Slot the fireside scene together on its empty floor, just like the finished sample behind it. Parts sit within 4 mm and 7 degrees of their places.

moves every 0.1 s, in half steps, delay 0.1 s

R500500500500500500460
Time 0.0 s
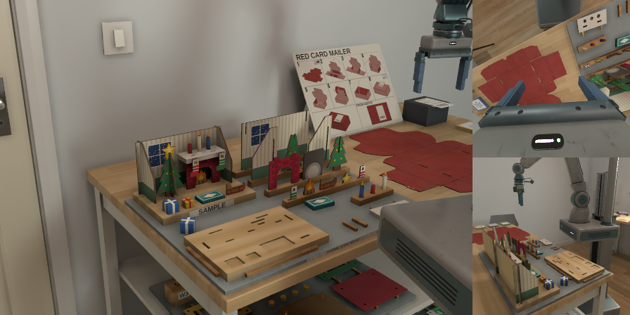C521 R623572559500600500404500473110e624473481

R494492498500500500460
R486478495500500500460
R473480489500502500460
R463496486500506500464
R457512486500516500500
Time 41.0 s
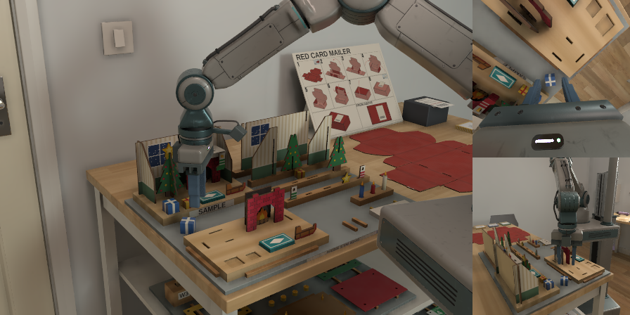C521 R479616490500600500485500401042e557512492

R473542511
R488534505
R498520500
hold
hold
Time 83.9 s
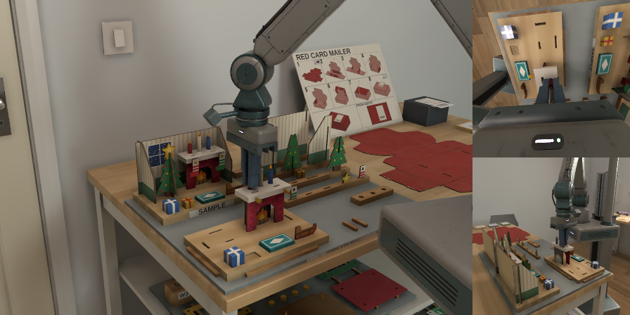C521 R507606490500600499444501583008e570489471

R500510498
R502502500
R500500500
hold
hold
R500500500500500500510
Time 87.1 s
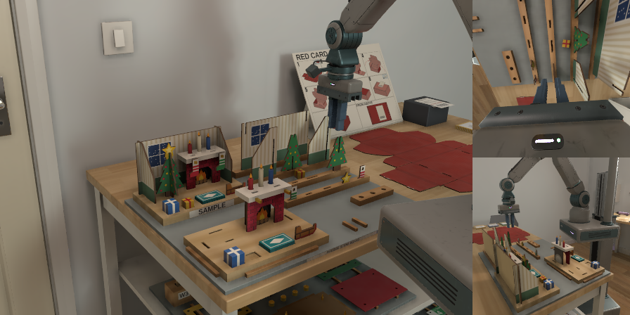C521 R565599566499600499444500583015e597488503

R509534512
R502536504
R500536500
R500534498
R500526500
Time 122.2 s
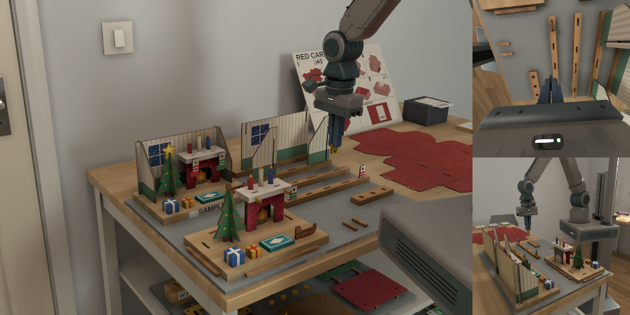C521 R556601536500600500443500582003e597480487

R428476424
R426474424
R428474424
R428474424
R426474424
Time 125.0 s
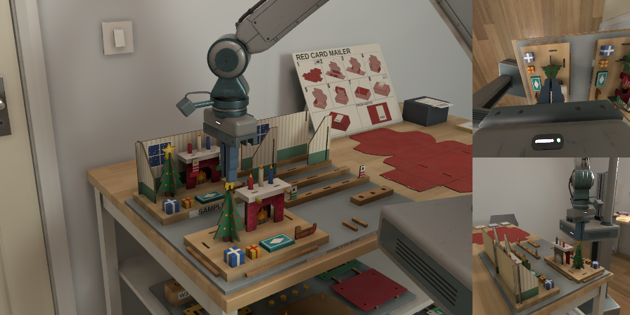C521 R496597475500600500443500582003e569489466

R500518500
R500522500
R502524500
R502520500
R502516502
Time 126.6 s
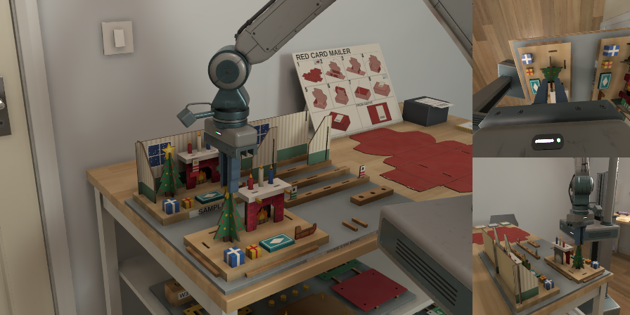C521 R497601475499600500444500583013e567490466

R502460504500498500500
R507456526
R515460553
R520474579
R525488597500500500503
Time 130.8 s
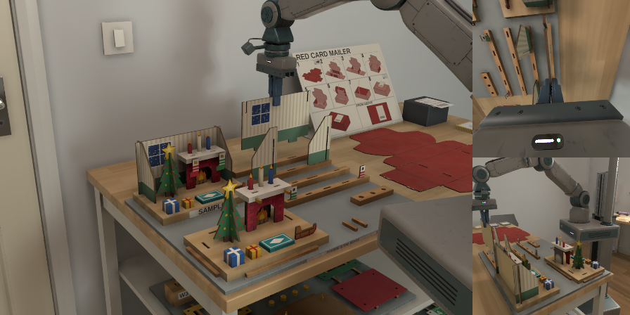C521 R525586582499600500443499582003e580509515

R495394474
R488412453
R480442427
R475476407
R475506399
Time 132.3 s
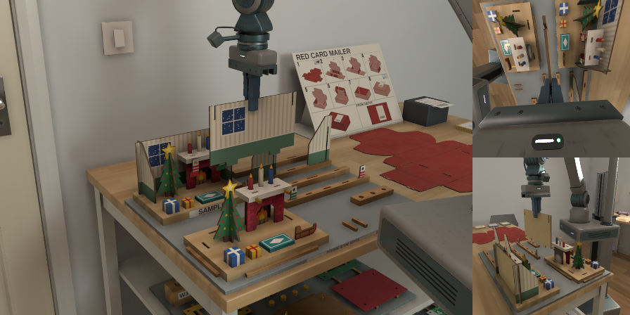C521 R507575516499600500443500582003e581484480

R475540405
R478552413
R483562433
R490568462
R497560484
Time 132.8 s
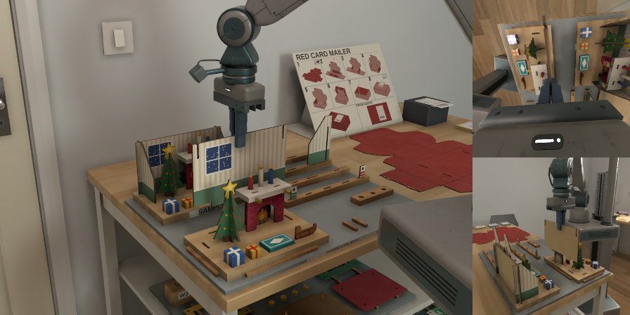C521 R500588493499600500443500582003e575486473

R498540496
R500522500
hold
hold
hold
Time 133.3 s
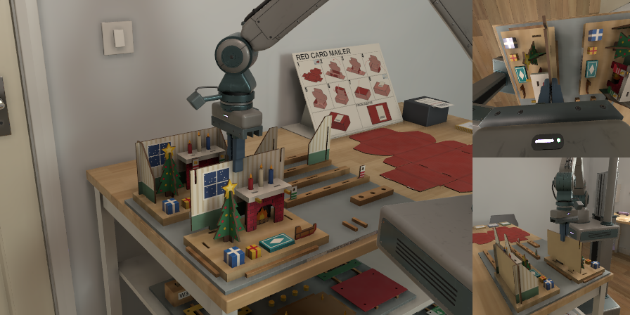C521 R500598491499600500443500582003e571489473

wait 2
R500504500
R500510500
R500512500
R502512500
R502512500
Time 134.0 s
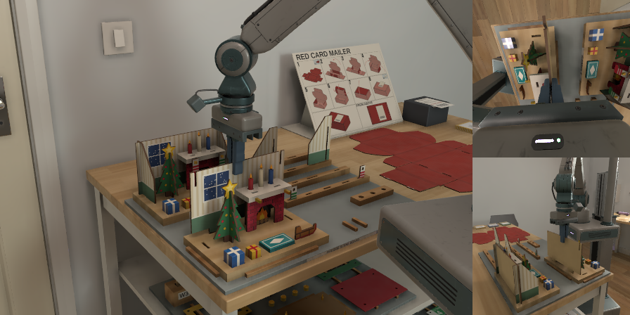C521 R499600491499600500443500582003e570490474

R500514500
R500514502
R500514502
R500514500
R500514500
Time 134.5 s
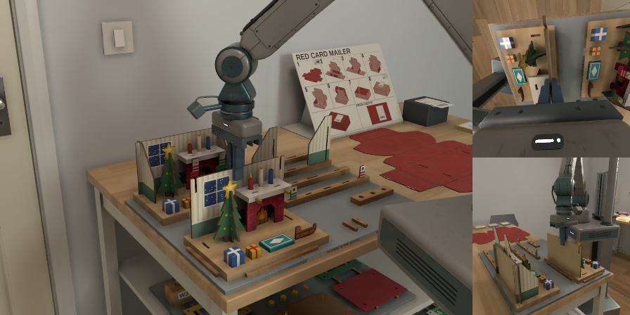C521 R500603491499600500443500582003e569491474

R500508500
R500502500
hold
hold
R500502500500500500510
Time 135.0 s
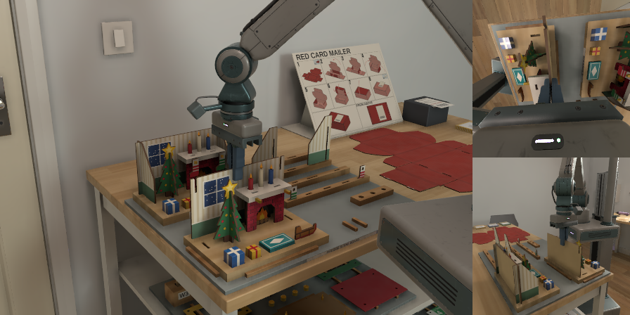C521 R500603491499600500443500582003e569491474

hold
hold
hold
R502486500
R502464500
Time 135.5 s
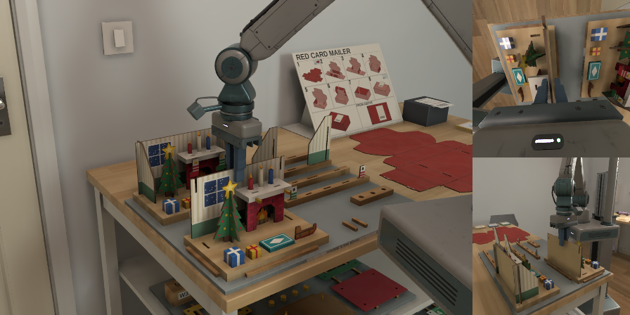C521 R500603491499600500443500582013e568491474

R505446518
R512438545
R522450573500500500503
R527472591
R529492601e516506545
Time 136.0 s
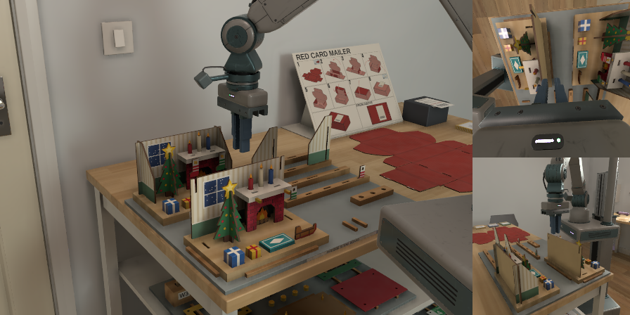C521 R503590502499600500443500582013e575487476

R529502603e513510549
R529502603
R529502601
R529502603
R531502605
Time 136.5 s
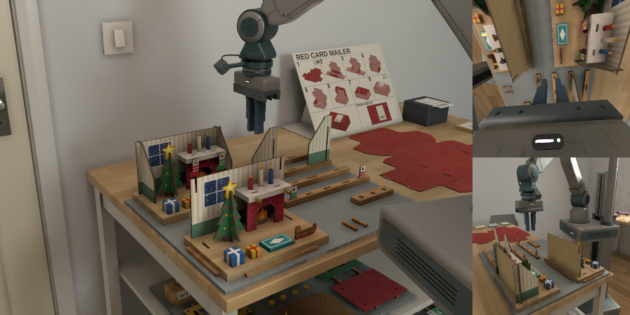C521 R511590530499600500443500582016e578489488

R531504601
R529506595
R522512581
R517522559
R510532532
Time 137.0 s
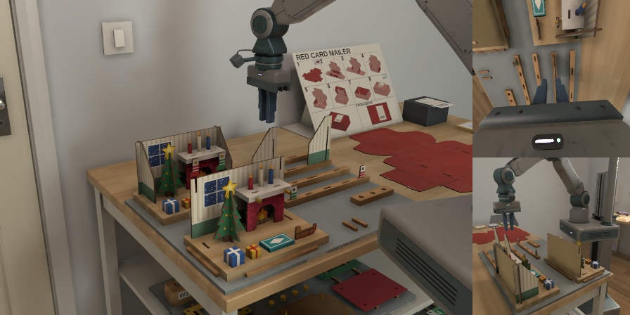C521 R519592555499600500443500582016e579496500

R505538512
R500542502
R500542500
R500536500
R500524500
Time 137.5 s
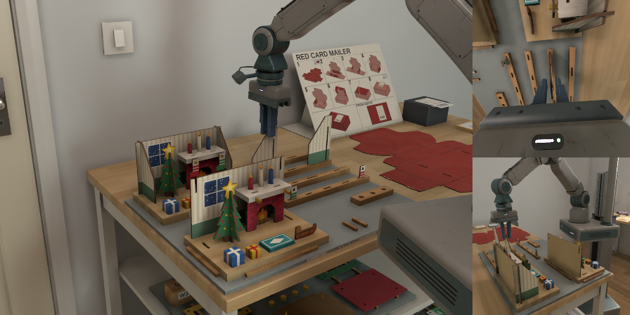C521 R520603557499600500443500582016e577501505

R500512500
hold
hold
hold
R500500500500500500484
hold
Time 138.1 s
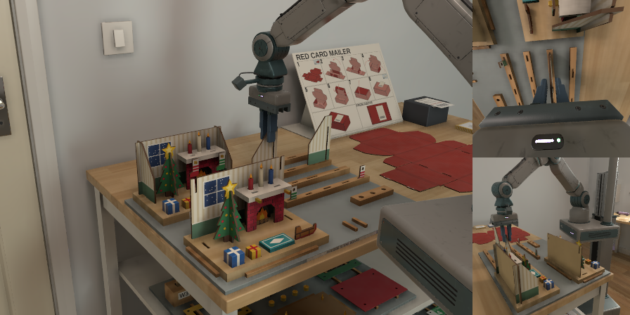C521 R520605557499600500443500582016e576502506

hold
hold
R500490500
R502474500
R502452494
R503434484
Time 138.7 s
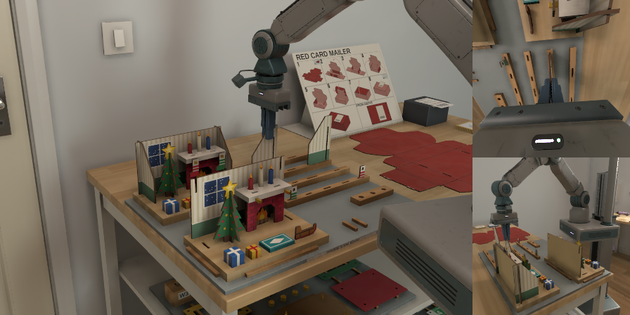C521 R520602557499600500443500582003e577501505

R503432474
R505448472500498500500
R503466476500488500500
R503476478498474498500
R503478478498466498500
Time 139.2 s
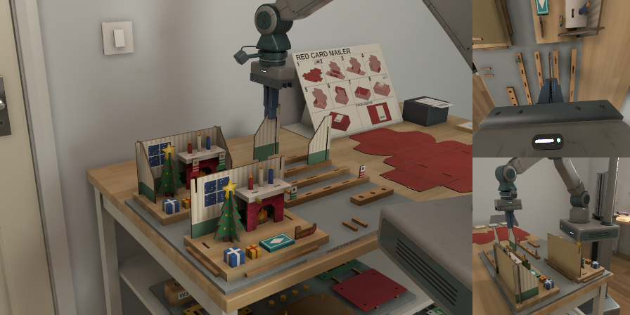C521 R520588551499600500440499580003e581493498

R503476476500464500500
R504472470500464500500
R506470464500464500500
R506468462500462500500
R506466458500462500500
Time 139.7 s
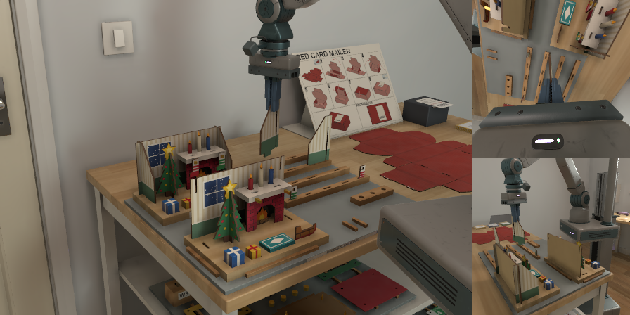C521 R521581544500600500417500556003e586488494

R506466456498464500500
R506466456498464500500
R506466456500462500500
R506466456500462500500
R506466456500464498500
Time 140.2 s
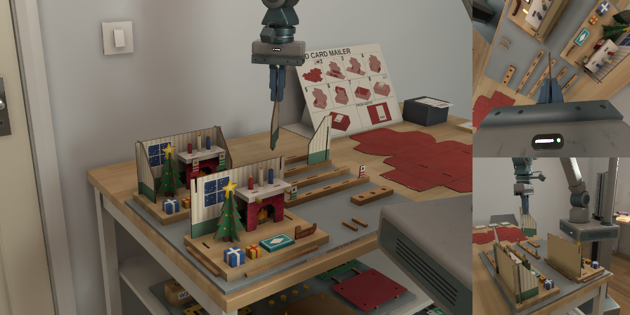C521 R523572532499600500403499523003e592482487

R506466458500464498500
R506466456500462500500
R506466456500464500500
R506468456498464500500
R504472460498464500500
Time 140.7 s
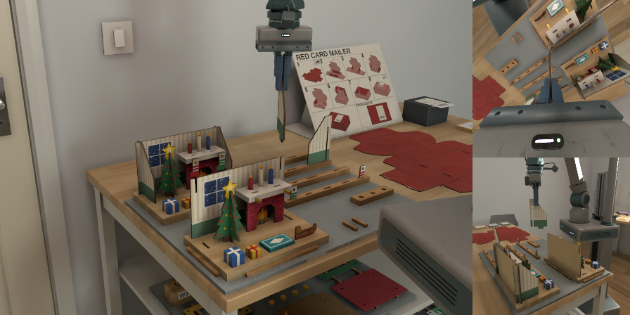C521 R524563520500600500401500489003e598477480

R504476466500464500500
R504482470500462500500
R505486474500462500500
R503490480500464500500
R503502476500472500500
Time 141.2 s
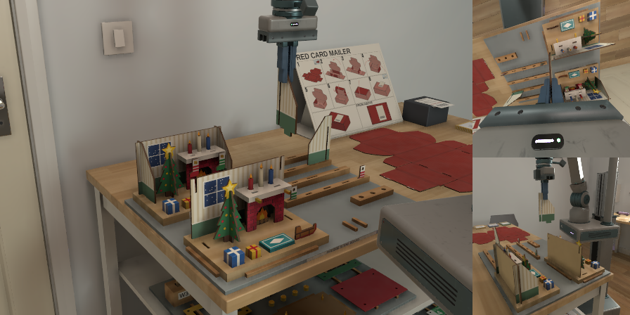C521 R525557510500600500411500455003e602474475

R504518466
R504538466
R503556480500500500500
R502558494
R500542500
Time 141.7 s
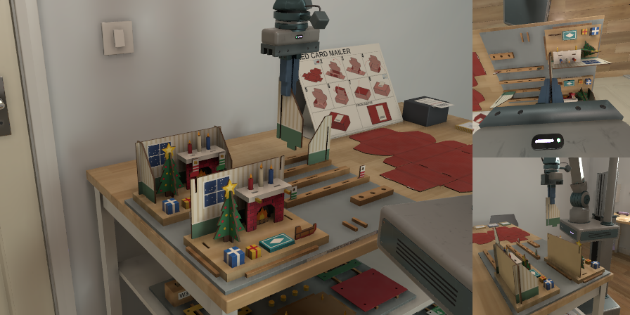C521 R526564503500600500417500444003e603474474

R500522500
hold
hold
hold
hold
hold
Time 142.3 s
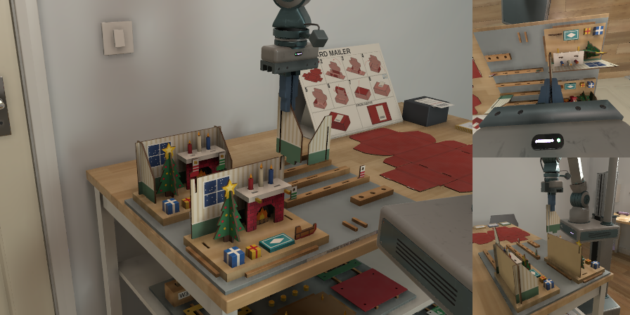C521 R526570503500600500417500444003e601475475

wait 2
R500506500e501502510
R500512500
R502518502
R500522500
R500530500
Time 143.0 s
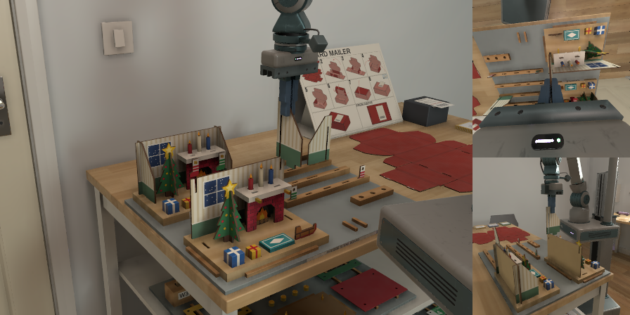C521 R526573503500600500417500444003e601475477

R500538500
R500536500
R502532500
R502536500
R502544500
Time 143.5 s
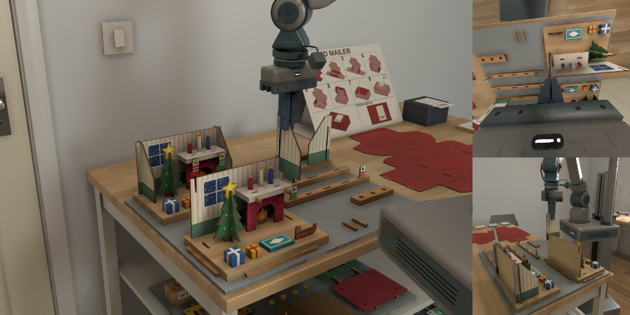C521 R526581503499600500417500444003e598477479

R500554500
R500560500
R500558500
R500548500
R502538500
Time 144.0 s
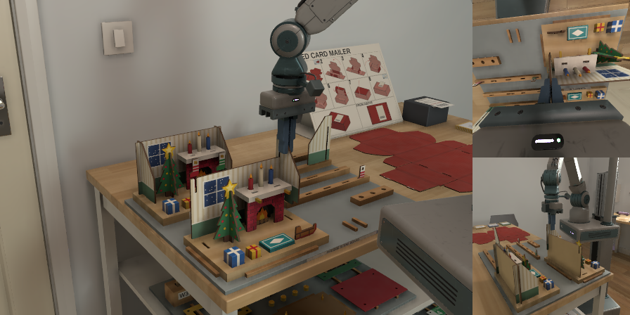C521 R526594503500600500417500444003e593480484

R502534500
R500530500
R500526500
R500524500
R500520500
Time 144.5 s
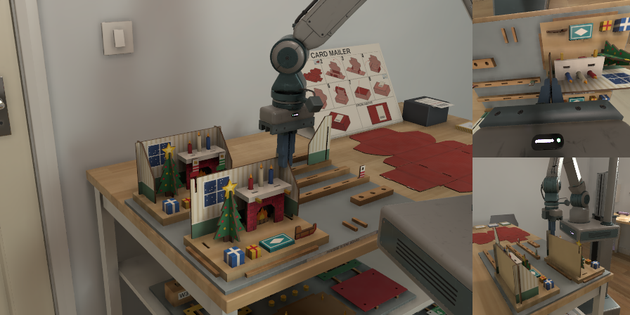C521 R526601503499600500417500444003e589483486

R500518500
R502518500
R500516500
R500514500
R500512500
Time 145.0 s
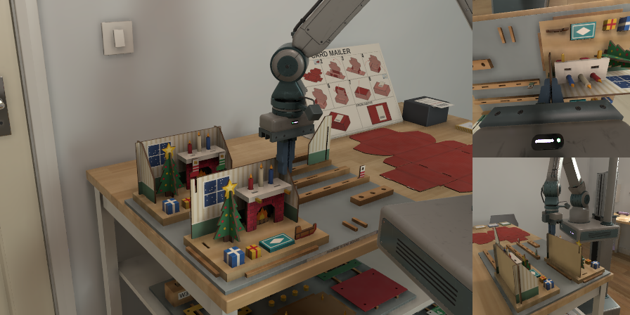C521 R526604504500600500417500444003e587484487

R502514500
R502510500
R502504500
hold
hold
R502502498500500500510
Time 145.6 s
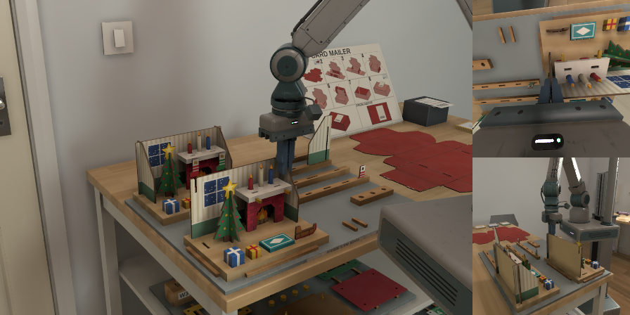C521 R526604504499600500417500444003e587484488

hold
R500502500
hold
R500486500
R500464500
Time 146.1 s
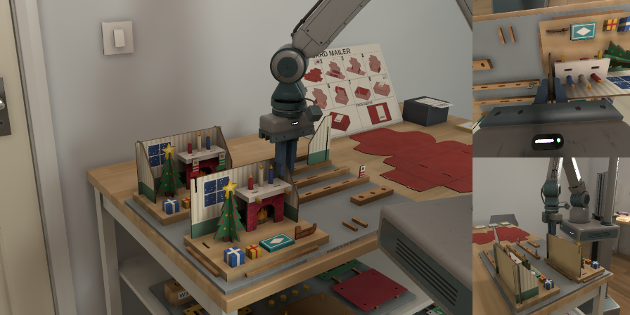C521 R526605503500600500417500444013e587484488

R504446508
R507442520
R512454529500504500500
R514474535500512500500
R514488539500522500500
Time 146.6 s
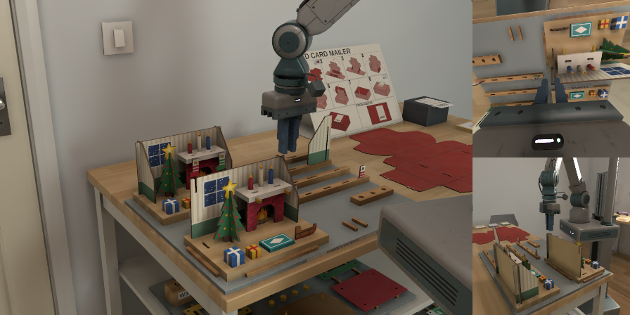C521 R527593507499600500417500445013e594480484

R516494541500532500500
R518496545500536500500
R523498555500538500500
R525500563500538500503
R527500567500538500500
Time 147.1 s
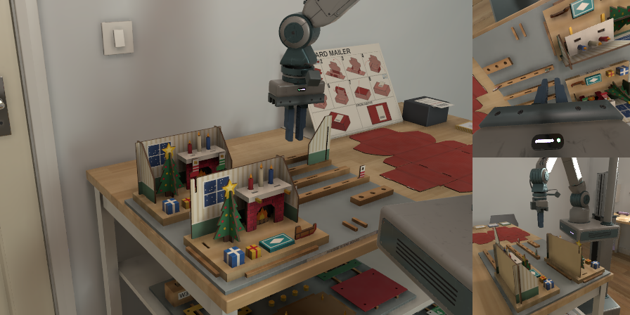C521 R532591519499600500404499471013e596480486

R527498567500538500500
R528500569500538500500
R528500569500538500500
R528500569500538500500
R527500567500538500500
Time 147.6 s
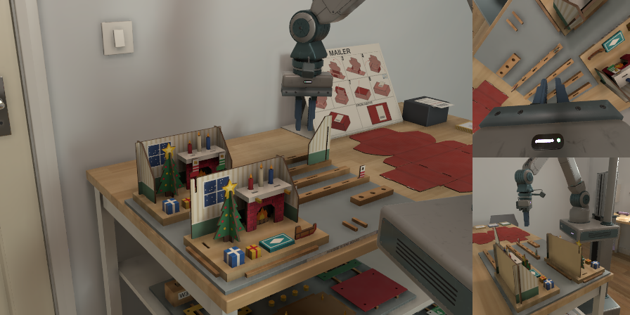C521 R540591538499600500400499507016e597482492

R528500569500538500500
R528500569500538500500
R526500569500538500500
R528500569502538500500
R528500569502536500500
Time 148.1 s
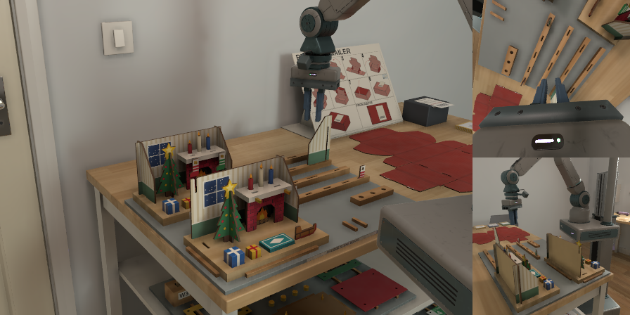C521 R547590556499600499409500541016e596486499

R525498565500536500500
R525500563500538500500
R523500557500538500500
R518500545500536500500
R514502541502532500500
